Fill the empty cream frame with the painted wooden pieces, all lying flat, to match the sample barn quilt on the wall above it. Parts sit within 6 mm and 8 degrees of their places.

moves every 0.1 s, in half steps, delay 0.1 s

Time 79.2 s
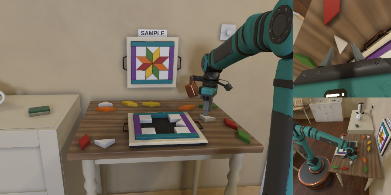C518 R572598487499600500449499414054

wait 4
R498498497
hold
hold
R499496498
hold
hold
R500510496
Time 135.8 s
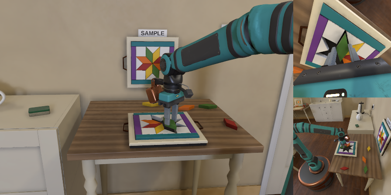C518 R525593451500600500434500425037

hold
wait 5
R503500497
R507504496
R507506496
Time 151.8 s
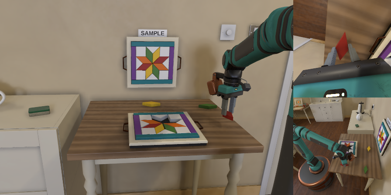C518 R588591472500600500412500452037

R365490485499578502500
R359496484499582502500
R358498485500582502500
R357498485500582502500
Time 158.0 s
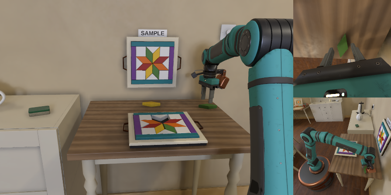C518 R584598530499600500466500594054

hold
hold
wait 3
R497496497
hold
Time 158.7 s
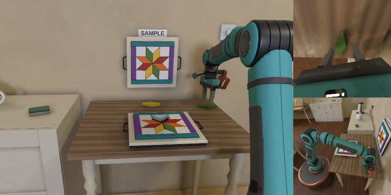C518 R585598530500600500466500594054

hold
hold
R500502494
R500508487
R500514487
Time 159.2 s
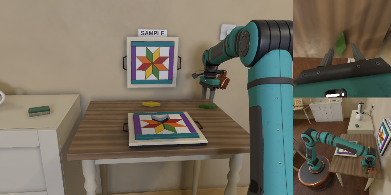C518 R584599530500600500466500594054

R501516492
R501518498
R500518500
R499512497
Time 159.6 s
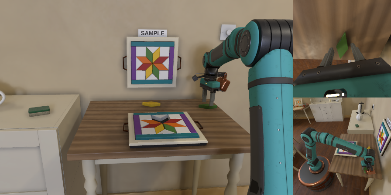C518 R585602529500600500466500594054

R499506497500500500460
R499500497500500500460
R499498497500500500460
R499498497500500500490
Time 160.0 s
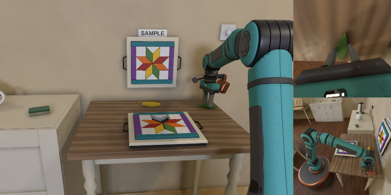C518 R585604529500600500466500594038

R499498497500500500490
R499498497500500500490
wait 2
R499494497
R499470497
R497444497500502500500
R487430489500506500500
R470432477500512500500
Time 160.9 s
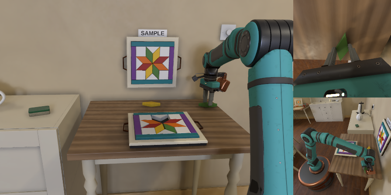C518 R584598529500600500467500594037

R440448454500524500500
R411460431500536500500
R387476413500544500500
R376488402500550500500
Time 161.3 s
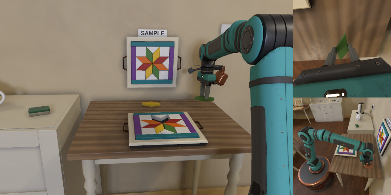C518 R575590522500600500479500598037

R371496399500552500500
R370498398500554500500
R369498399498552502500
R368498398498552502500
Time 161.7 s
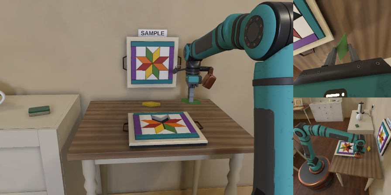C518 R550589503501600501515499599037

R368498399498552502500
R370498399501554502500
R376508405499550503500
R386518412498546501500
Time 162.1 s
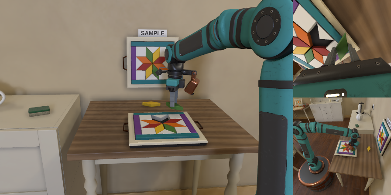C518 R530589487500600500542499591037

R413526432498534501500
R440522453498524501500
R471512474
R487504490500506503500
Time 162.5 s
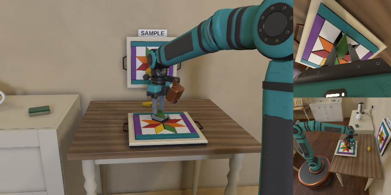C518 R513593475501600500562500578037

hold
R502498499
hold
hold
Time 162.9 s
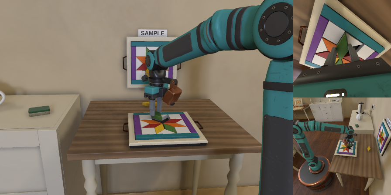C518 R512593473499600500564501577037

hold
hold
R502498499
R503500500
hold
R502498499
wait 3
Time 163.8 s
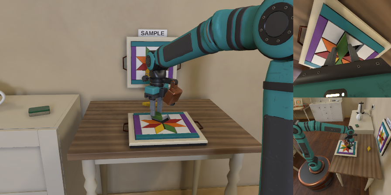C518 R512594474499600500564501577037

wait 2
R500502500
R499506498500498497500
R500512497
R500516497
R501516502
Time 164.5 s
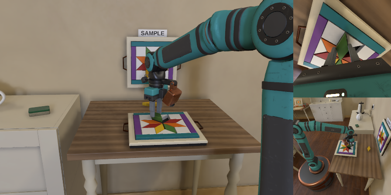C518 R512596474501600500564500577037

R501514504
R500510503
hold
hold
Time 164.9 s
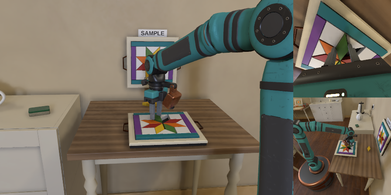C518 R512598474501600500564500577037

hold
R500498500501500502510
R500498500501500502508
R502498499
hold
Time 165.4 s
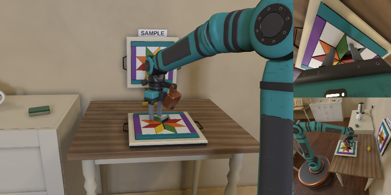C518 R512598474500600500564500577045

hold
hold
R502488499
R501478502500500500509
R500470516
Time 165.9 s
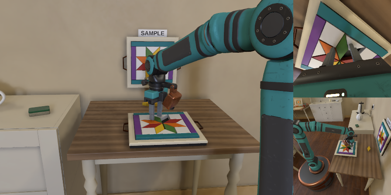C518 R512598474500600500564500577045

R496470537500496500500
R496476573500492500500
R493484609500488500500
R491492640500484500500
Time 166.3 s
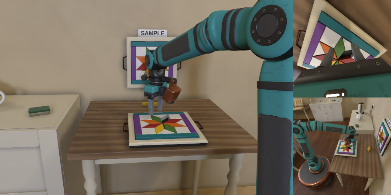C518 R511593483500600500561500579054

R490496656500482500500
R491498662500482500500
R490500661500482500500
R491512655503482501500
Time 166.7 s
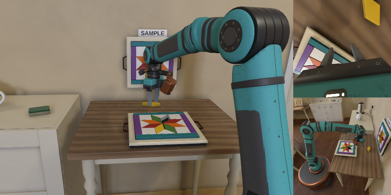C518 R509592510500600499552501585054

R491524641503484501500
R494530609503488501500
R495524573502492499500
R498512537
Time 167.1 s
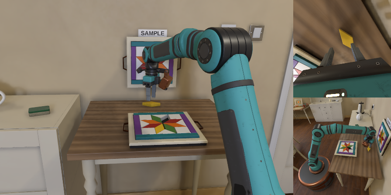C518 R508597534500600499544501590054

hold
hold
R499498498501500502500
hold
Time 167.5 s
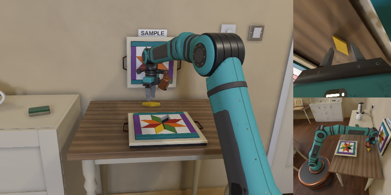C518 R508598537500600500543500590054

hold
hold
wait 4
R501502493
R504508489
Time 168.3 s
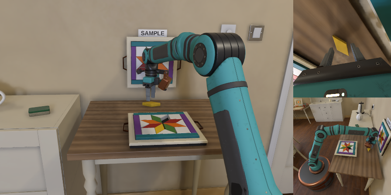C518 R508598537500600500543500590054

R504514489
R504516494
R501518497
R499518498
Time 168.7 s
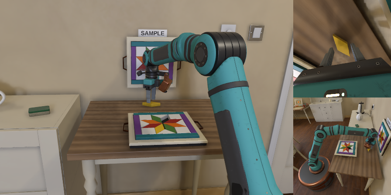C518 R508601536500600500543500590054

R499514498
R499506498500500500460
R501500497500500500460
R501498497500500500460
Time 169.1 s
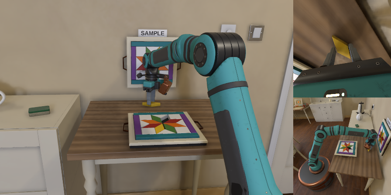C518 R508603536500600500543500590038

R501498497500500500490
R500498500500500500490
R500498500500500500490
hold
hold
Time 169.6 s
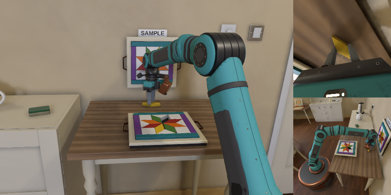C518 R508604536500600500543501590037

R501492497
R501470497
R500446496502498499500
R502432481502490499500
R508438461500478500500
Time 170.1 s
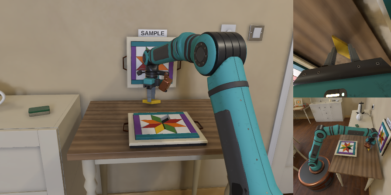C518 R508598536500600500543500591037

R515452423500456500500
R525464386500434500500
R530478355500416500500
R535488342500406500500
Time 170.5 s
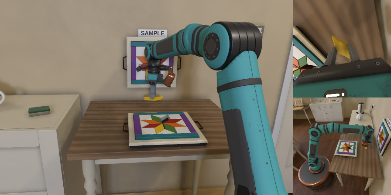C518 R511590521500600500514500599037

R537496335500402500500
R538498334498402500500
R536506342498406500500
R533514356498414499500
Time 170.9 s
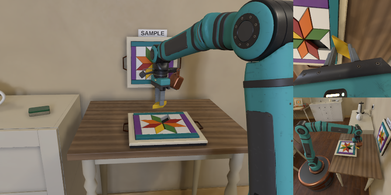C518 R518590492500600500455500589037

R524520389500434500500
R517516424500454500500
R509510462500476500500
R505504485
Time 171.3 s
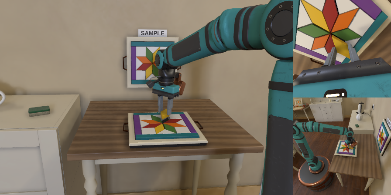C518 R522593474500600500425500566037

hold
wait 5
R499500498
R497506497
R497510497
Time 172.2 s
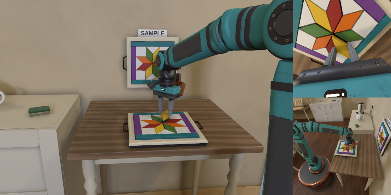C518 R522594473500600500423500564037

R500514497
R502516499
R502516499
R502512499
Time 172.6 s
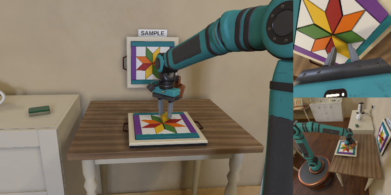C518 R522597473500600500423500564037

R500506497
hold
hold
hold
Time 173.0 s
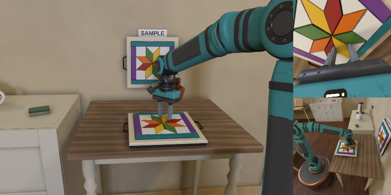C518 R522598473500600500423500564037

R500498500500500500510
R500498500500500500508
hold
hold
hold
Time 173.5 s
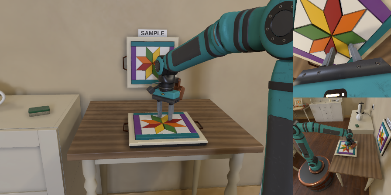C518 R522598473500600500423500564045

hold
R500482497
R501464494500500500540
R493434482500500500540
R486408470500500500540
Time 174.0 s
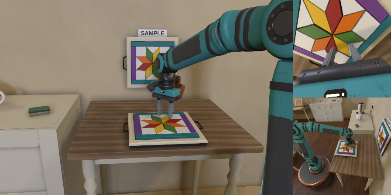C518 R521593472500600500423500564066

R477384457500500500540
R473368449500500500525
R471366446
R473374449
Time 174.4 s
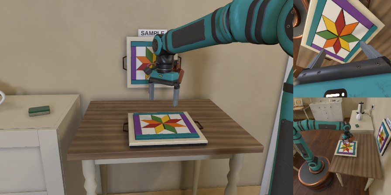C518 R518574465500600500423500564110

R478398458
R486424470
R491456484
hold
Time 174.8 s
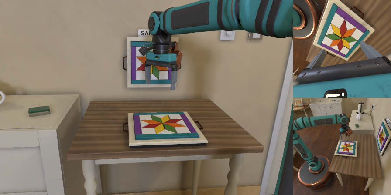C518 R514557459500600500423500564110

hold
hold
hold
hold
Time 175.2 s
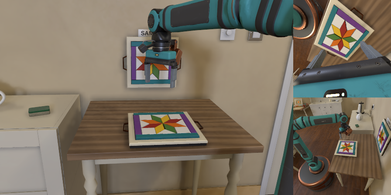C518 R514556458500600500423500564110

hold
hold
hold
R502498499
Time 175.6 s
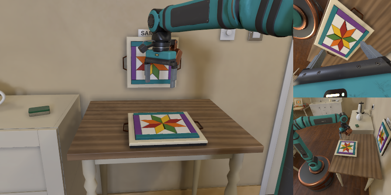C518 R514556458500600500423500564110

hold
hold
hold
hold
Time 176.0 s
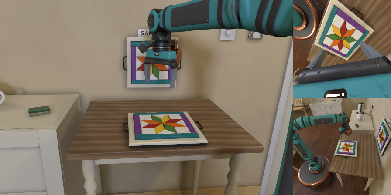C518 R514556458500600500423500564110

done
